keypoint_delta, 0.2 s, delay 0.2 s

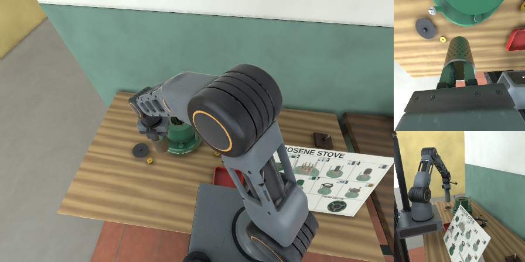R -146 584 339, 1 100 0, 100 -1 -6, 19. Base. Head 9 58. Camera 820, 0 85 52, 100 0 0

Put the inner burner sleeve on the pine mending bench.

R486591466494501500503501499 B500500500
